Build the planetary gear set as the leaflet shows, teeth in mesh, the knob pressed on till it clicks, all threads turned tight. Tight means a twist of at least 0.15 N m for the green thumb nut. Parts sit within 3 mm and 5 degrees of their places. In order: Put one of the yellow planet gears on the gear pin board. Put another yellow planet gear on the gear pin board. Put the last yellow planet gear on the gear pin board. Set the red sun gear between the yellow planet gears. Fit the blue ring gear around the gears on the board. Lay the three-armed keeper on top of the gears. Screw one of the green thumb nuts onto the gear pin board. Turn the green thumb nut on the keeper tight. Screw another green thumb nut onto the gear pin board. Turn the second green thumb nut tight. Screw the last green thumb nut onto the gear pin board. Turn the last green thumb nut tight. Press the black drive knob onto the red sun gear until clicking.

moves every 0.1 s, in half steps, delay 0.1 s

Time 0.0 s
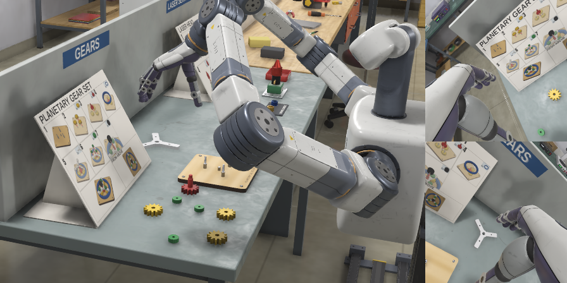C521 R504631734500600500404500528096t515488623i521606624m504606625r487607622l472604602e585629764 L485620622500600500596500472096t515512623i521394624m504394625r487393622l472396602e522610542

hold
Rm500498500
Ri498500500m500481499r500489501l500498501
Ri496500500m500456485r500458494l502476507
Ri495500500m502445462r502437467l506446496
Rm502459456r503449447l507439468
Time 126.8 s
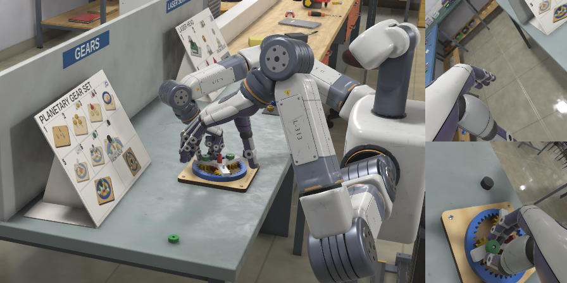C521 R506692715500600501591500541016t515530624i524561626m506562625r490541556l478541551e552623735 L510620542500600500596500472096t515512623i521394624m504394625r487393622l472396602e560641500

hold
R500498500t501507499i499496499m500497499
Rt500501500i500499500m500499500r500499500
R500496500500478500500t500498500i500502500m500502500
R500492500500434500500t500497500i500504500m500504500e509476500
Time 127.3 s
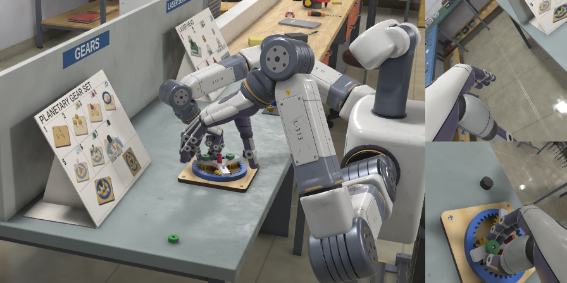C521 R506692715500600501591500541018t515529625i524562626m506563626r490543556l478542551e552623735 L510620542500600500596500472096t515512623i521394624m504394625r487393622l472396602e560641500

R500490500500396500500t500497499m500504499e519466507
R500490500500382500500e532464520
R502494501500380500500t500499500i500502500r500500502l501498502e541470531
R502498501500382500500r500499506l500499503
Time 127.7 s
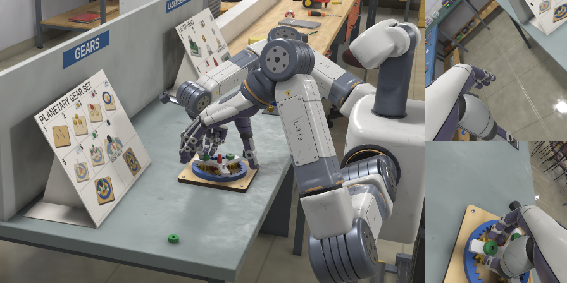C521 R505690715500600500541500591025t515526624i524566626m506567625r490542556l478542551e556618737 L510620541500600500596500472096t515512623i521394624m504394625r487393622l472396602e560641500

R502500501500380500500t500501500r500499505l501498506
R500500500500380500500i499500500l500499503
R500500500500380500500r500498503l501498503e581502566
R500500500500382500500r500498503l501499503
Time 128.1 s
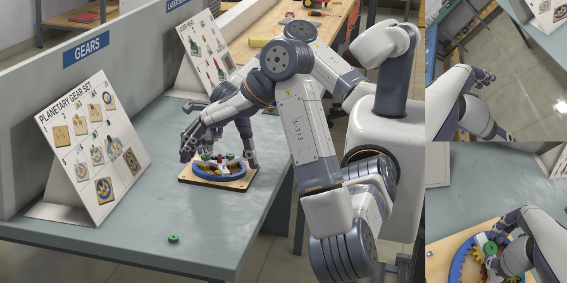C521 R505690715500600500457500590025t515526624i524567626m506567625r490541561l478540556e568615748 L510620542500600500596500472096t515512623i521394624m504394625r487393622l472396602e560641500

R502500501500382500500r500499503
R502504501499386502500l500500502e595536566
R501506503497394501500r500501501
R499508502497408501500r500501501l500500501
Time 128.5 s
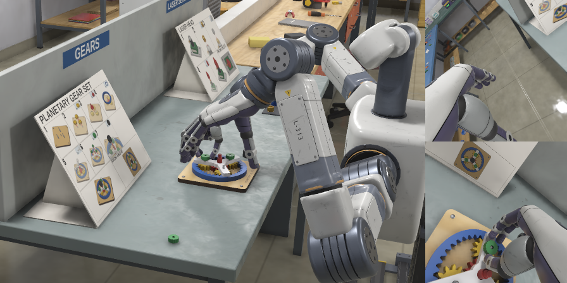C521 R506690714500600501404500529025t515527624i523567626m506567625r490539565l479539559e586619761 L510620542500600500596500472096t515512623i521394624m504394625r487393622l472396602e560641500

R498508504497418501500r500501501
R496508503497430501500
R496504503497458501500
hold
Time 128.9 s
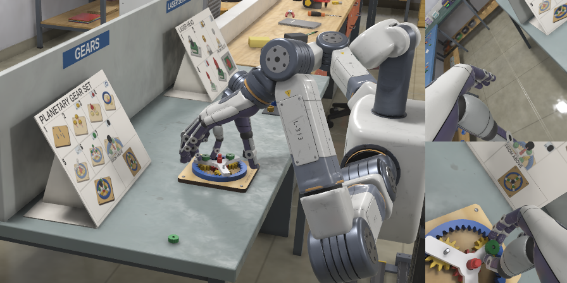C521 R506692715500600500403500475025t515527624i523567626m506567625r490540566l479539559e596626767 L510620542500600500596500472096t515512623i521394624m504394625r487393622l472396602e560641500

R500500500500498500500
hold
Ri500498499m500499500
R500502500500504500500t500504500i500494499m500496500
R500502500500508500500i500495500e499492497
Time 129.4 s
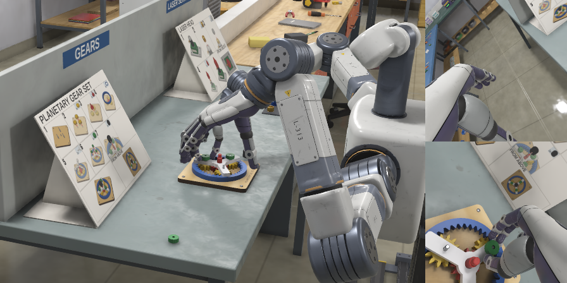C521 R506692715500600500404500472025t515527624i523566625m506567625r490540566l479539559e596626767 L510620542500600500596500472096t515512623i521394624m504394625r487393622l472396602e560641500

R502502501500526500500t500504500m500495500e495500497
R502500501501554498500t501499500i500502500m500495500e486520502
R500502500500576500500t501502499i500498499m500499499e470526499
R500502500500592500500t501509498i499494498m500496498r500500499l500501499
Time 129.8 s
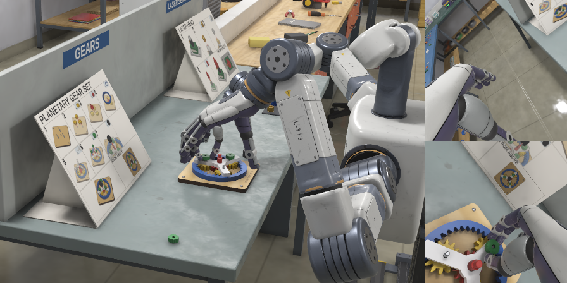C521 R506692715500600500400500491020t514528624i524564626m506564626r490540566l479539559e595627767 L510620541500600500596500472096t515512623i521394624m504394625r487393622l472396602e560641500

R500500500500602500500t501515496i499491498m500494497r500500497l501500497
R499500497500610500500t502517495i499490497m500492497
R498500499500616500500r500500497l501500497e402470437
R498500499501620498500r500500497l501500497
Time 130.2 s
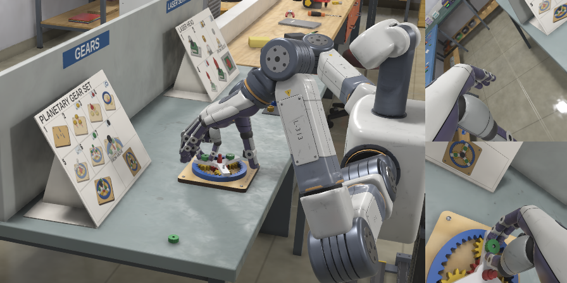C521 R506692715500600499419500558017t514530624i524562625m506563625r490540563l479539557e581627761 L510620541500600500596500472096t515512623i521394624m504394625r487393622l472396602e560641500

R500498500501622498500
R500500500501620498500i498492498r500500497l500500498e421478424
R500500500501620498500e434462420
R500498500501620498500t504517495r500501497l500501498e446470427
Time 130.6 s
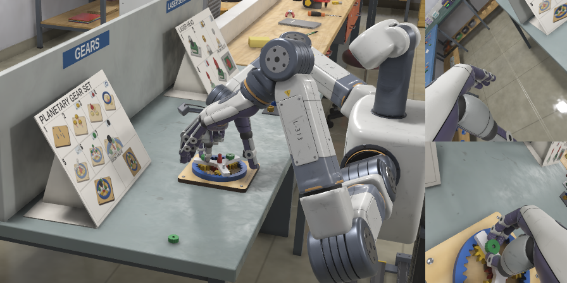C521 R506692715499600499491501600017t514530624i525562625m506562625r490540560l479539554e563622748 L510620542500600500596500472096t515512623i521394624m504394625r487393622l472396602e560641500

R500498500501622498500
R499498502501622498500e466516466
R499500502498620499500i498491497r499501499l500501499
R499498502500586500500
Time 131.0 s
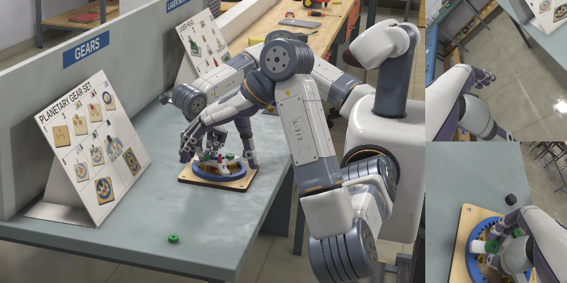C521 R506692714500600501570499572017t515530624i524562625m506562625r490541558l479540552e554621736 L510620541500600500596500472096t515512623i521394624m504394625r487393622l472396602e560641500

R499498502500538500500
Rr500501499l500501499
hold
hold
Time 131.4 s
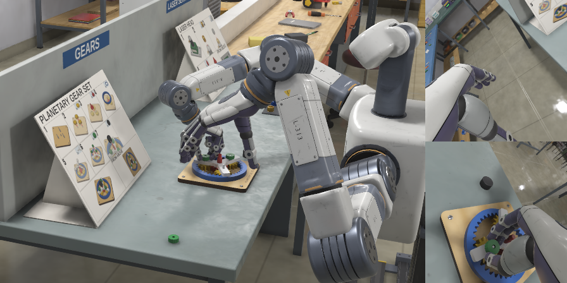C521 R506692714501600501591499541017t515530624i524562625m506562625r490542557l478541551e552624735 L510620542500600500596500472096t515512623i521394624m504394625r487393622l472396602e560641500

Rt502511497i499494498m500496498
R502496501500492500500t500503500i500499500m500499500
R500492500499454502500t500498500i500502500m500501500e508468493
R500488500499410502500t500497500i500504500m500504500e517450493
R500488500500386500500e527452504
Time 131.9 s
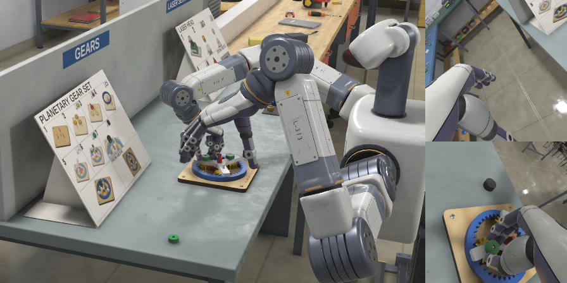C521 R506692715500600500589500546018t515529625i524562626m506563625r490542556l478542551e553621735 L510620542500600500596500472096t515512623i521394624m504394625r487393622l472396602e560641500

R502492501501380498500e536464522
R502498501501378498500i500502500m500501500r500499502l501498502e545476540
R500500500500382500500r500498506l501497503
R500500500500380500500r500499506l500498505
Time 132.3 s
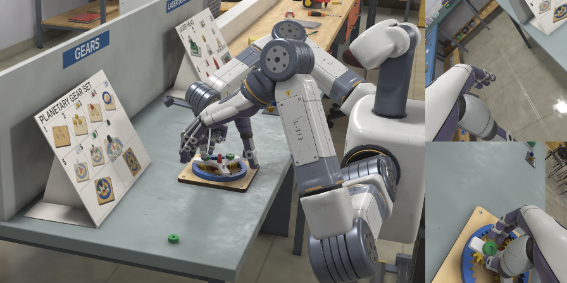C521 R506690715500600500518500598025t514527624i524566625m506566625r490542557l478541551e560613739 L510620541500600500596500472096t515512623i521394624m504394625r487393622l472396602e560641500

R500500500500380500500i499500500
R502500501499382502500r500500502l500500502
R502500501497384501500r500500502l501500502
R502504501498386499500r500500502
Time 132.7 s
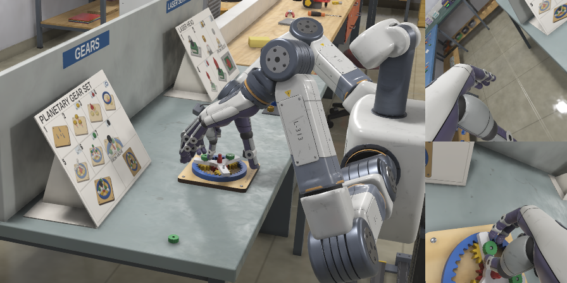C521 R506690715500600500437500578025t514526624i524567625m506567625r490540563l478539556e575614753 L510620541500600500596500472096t515512623i521394624m504394625r487393622l472396602e560641500

R500506500500388500500r500500502l500500502e585536554
R499508502499400502500r500500502l500500502
R499506502497414501500
R499508502497422501500
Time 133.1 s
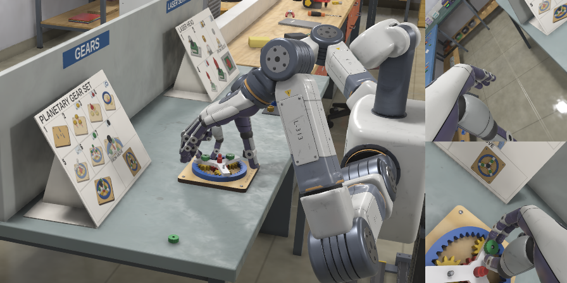C521 R506691714500600501401500511025t514526624i523567625m506567625r490540565l478539558e592621764 L510620542500600500596500472096t515512623i521394624m504394625r487393622l472396602e560641500

R496506503497446501500
R496502503497476501500
hold
R500500500
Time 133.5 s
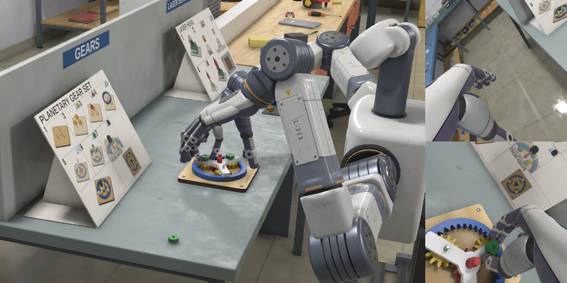C521 R506692714500600500404500472025t514526624i523567625m506567625r490540566l479539559e596625767 L510620542500600500596500472096t515512623i521394624m504394625r487393622l472396602e560641500

hold
hold
R500500500500504500500t501502500i500497500m500498500
R500500500500512500500t501505500i500495500m500495500e499506502
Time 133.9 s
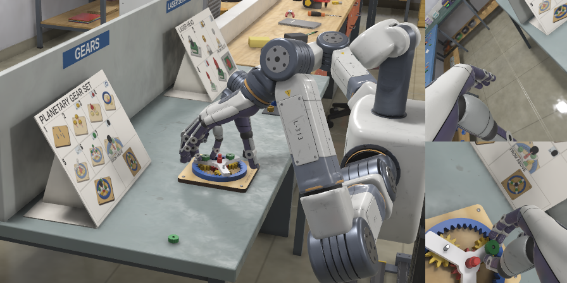C521 R506692715500600500404500472025t514527624i523567625m506567625r490540566l479539559e596626767 L510620542500600500596500472096t515512623i521394624m504394625r487393622l472396602e560641500

R500500500500538500500i500495500e492518503
R502502501500564500500t500499500i500495500m500495500e479522499
R500502500500584500500t501505499i500498499m500498499
R500500500500598500500t501511497i499495498m500495498r500500498l500500498
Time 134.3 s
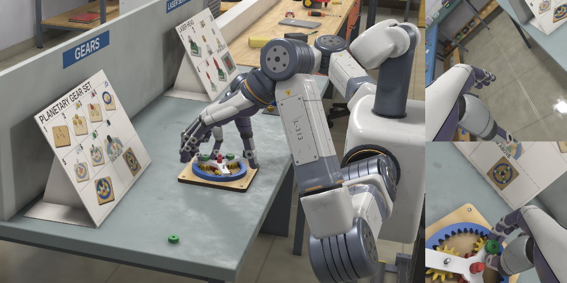C521 R506692715500600500400500504020t515528625i524563626m507563626r490540566l479539559e594628767 L510620542500600500596500472096t515512623i521394624m504394625r487393622l472396602e560641500

R500500500501606498500t502517495i499492497m499493496r500500497l501500497
R500500500500614500500m499492496
R497500501500618500500t501516495i498491497r500500497l501501497
R499500502501620498500m500492497r500500497e405482430
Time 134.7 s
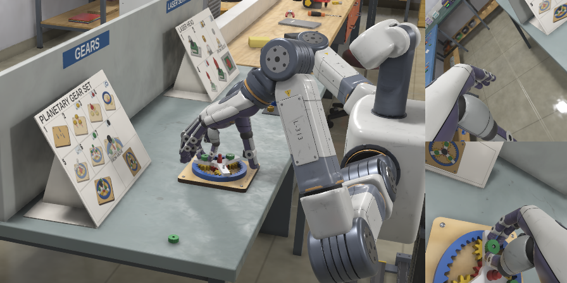C521 R506692715499600499431500572017t515530624i524562625m506562625r490540563l479539556e579625760 L510620541500600500596500472096t515512623i521394624m504394625r487393622l472396602e560641500

R500500500501620498500m500493498l500500498
R500500500501622498500t502517495r500500497l500500498e426474422
R500500500501620498500e440466422
R502498501501620498500e452476435
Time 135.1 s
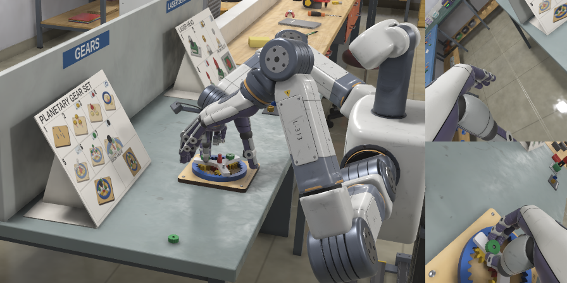C521 R506692715499600500510500599017t514530624i523562625m506562625r490540560l479540553e562622746 L510620542500600500596500472096t515512623i521394624m504394625r487393622l472396602e560641500

R502498501500620500500r500501498l500501498
R500500500500620500500e470522474
R500500500500608500500
R502498501500566500500r499501499l500501499
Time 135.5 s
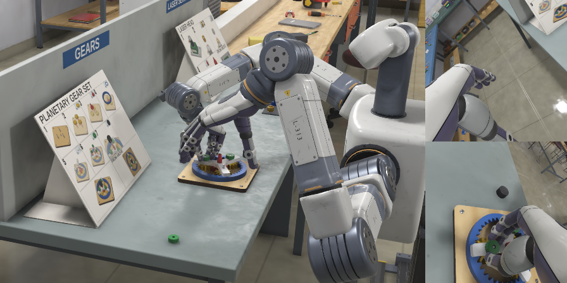C521 R505692715500600500582500558017t514530624i523562625m506562625r490541557l478541551e553621736 L510620542500600500596500472096t515512623i521394624m504394625r487393622l472396602e560641500

R502498501500524500500
hold
Ri499492498r500501499
Rt502516495
Rt501508498i500496499m500497499
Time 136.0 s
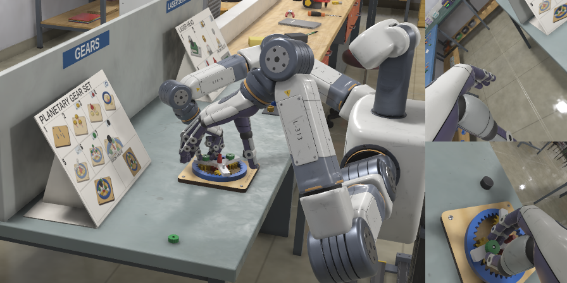C521 R506692715500600501591500541017t514530624i524562625m506562625r490542556l478542551e552623735 L510620542500600500596500472096t515512623i521394624m504394625r487393622l472396602e560641500

Rt500499500i500501500m500501500r500499500
R500494500500470500500t500498500i499503500m500502500
R500490500500424500500t500497500i499504500m500504500
R501488498500392500500e522464509
R501492498500382500500e532462517
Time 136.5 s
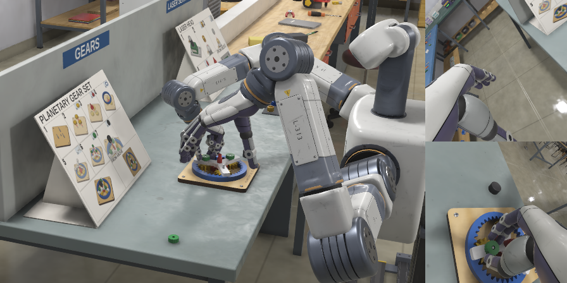C521 R505691715500600500579500562022t514527624i523564625m506565625r490541556l478542551e553621736 L510620542500600500596500472096t515512623i521394624m504394625r487393622l472396602e560641500

R500496500500382500500m500501500r500500503l500500502
R501498503500382500500t501500500r500499503l500499503
R499500502500380500500i501501500r500499507l501498506
R502500501500382500500l500499504e572494562
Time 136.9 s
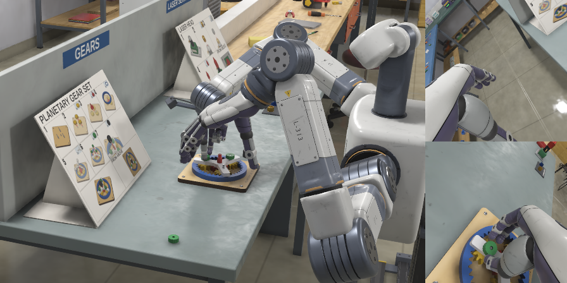C521 R505690715500600500505500600025t514526624i523566625m506567625r490541558l478541552e562615742 L510620541500600500596500472096t515512623i521394624m504394625r487393622l472396602e560641500

R503500499500380500500l500500502
R501500498500382500500r500500502l500500502
R500502500500384500500r500500502e595530570
R501504503499388502500r500500502
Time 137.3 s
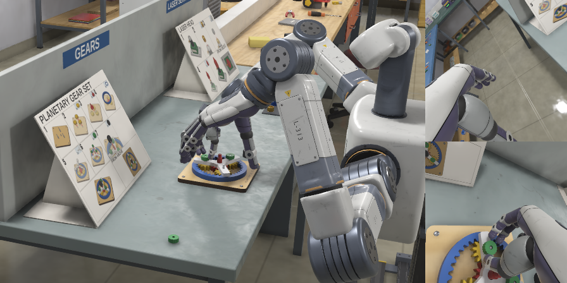C521 R506690714500600500428500569025t515526624i524567625m506567625r490540564l478540556e578616755 L510620541500600500596500472096t515512623i521394624m504394625r487393622l472396602e560641500

R501506503497396501500l500500501
R499508502497408501500e558532532
R497508501497418501500l501500501
R497506501497436501500
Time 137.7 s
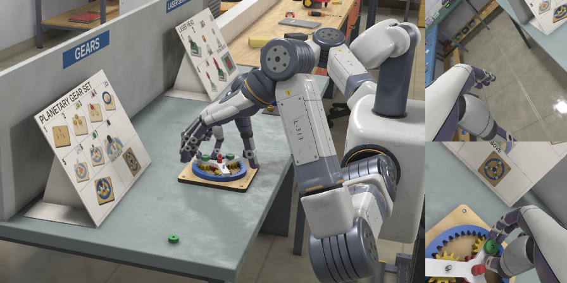C521 R506691714500600501400500509026t515526624i524567625m506567625r490540566l478540558e593623765 L510620542500600500596500472096t515512623i521394624m504394625r487393622l472396602e560641500

R498504504497466501500
Rl500499501
R499500502500498500500
hold
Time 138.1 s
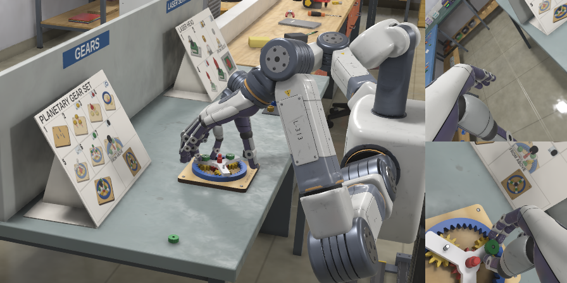C521 R506692715499600500404499472026t515526624i524567625m506567625r490540566l479540559e596626767 L510620542500600500596500472096t515512623i521394624m504394625r487393622l472396602e560641500

hold
R500502500500506500500t500504500i500496500m500496500
R501502498500514500500t500505500i500495500m500495500
R501500498500538500500t500505500i500495500m500495500e489510499
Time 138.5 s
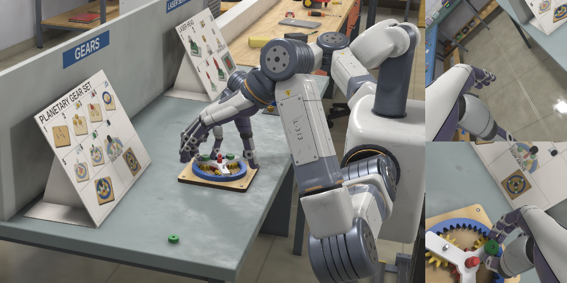C521 R506692715499600500404499473024t515527624i524566625m506566626r490540566l479539560e596626767 L510620542500600500596500472096t515512623i521394624m504394625r487393622l472396602e560641500

R501500498500564500500t500499500e479526501
R500500500500582500500t502509498i499496499m500495498r500500499l500500499
R498500499500596500500t503518494i498492497m500491495r500500497l501500497
R498500499500606500500t503524491i498489495m499488494
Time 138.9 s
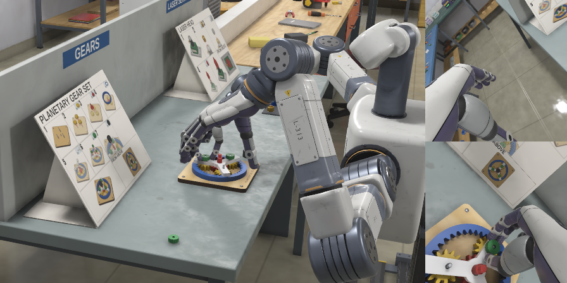C521 R506692714500600500400500505020t514528625i524563626m506564626r490540566l479539560e592629766 L510620542500600500596500472096t515512623i521394624m504394625r487393622l472396602e560641500

R498500499500614500500i498489496r500500497l501501497
R498498499501618498500t502523492i498488496r500500497l501501497
R497498501501620498500m500489496e403482429
R499498502501620498500r500500497l500500498e417482429
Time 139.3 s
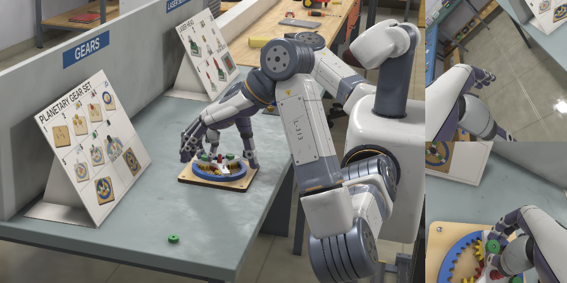C521 R506692714499600499440500580016t515531624i524562625m505562625r490540562l479540556e574625757 L510620542500600500596500472096t515512623i521394624m504394625r487393622l472396602e560641500

R502498501501622498500e427466421
R500498500501620498500i498490497r500501497l500500498e440468422
R500498500501620498500e451484436
R500498500500620500500
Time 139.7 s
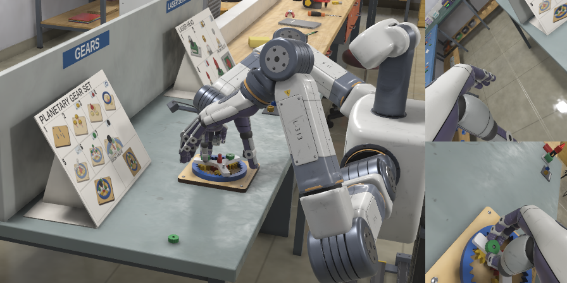C521 R505692714500600500520500598016t513531624i524561625m506562625r490540559l479540553e559619741 L510620542500600500596500472096t515512623i521394624m504394625r487393622l472396602e560641500

R502498501500620500500t505523492i497489496r500501498l500501499
R503498499500610500500e481524489
R503498499500568500500
R502498496500526500500t509523492m500487494r499501499l500501499
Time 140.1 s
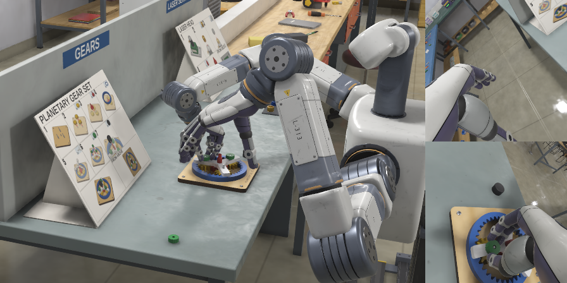C521 R505692715500600500586500551016t510531624i524560625m506563626r490541557l479541552e553623736 L510620542500600500596500472096t515512623i521394624m504394625r487393622l472396602e560641500

Rt512523492
hold
hold
hold
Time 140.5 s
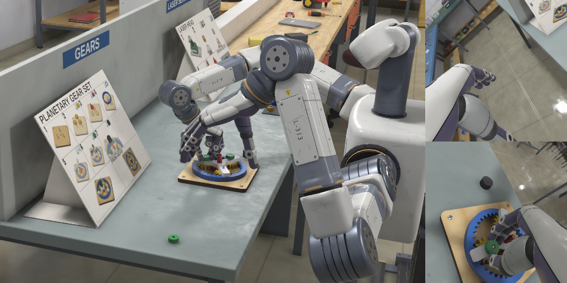C521 R506692714500600501591499540015t510531624i524562625m507562625r490542556l478542551e552623735 L510620542500600500596500472096t515512623i521394624m504394625r487393622l472396602e560641500

Rt511523492i498488496r500501500
hold
R499496502
Rt512524492
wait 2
R499498502t512523492m498489495
R499496502t506511497i498494498m499495498
R499496502500494500500t500499500i500501500m501500500
R499492502500460500500t500498500i500502500m501503500e506474492
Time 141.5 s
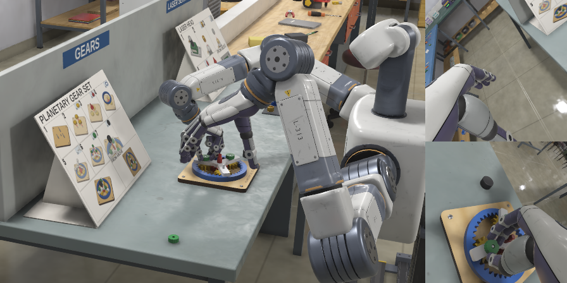C521 R506692714500600500591500541016t511531624i525562625m506561625r490543556l478542551e552623735 L510620542500600500596500472096t515512623i521394624m504394625r487393622l472396602e560641500

R499488502500420500500t500496500i500504500m501504500e515454492
R500488500500398500500m500503500e524452501
R501492498500394500500m500502500e530464517
R500500500500394500500t502499500r500500503l500499501e535476528
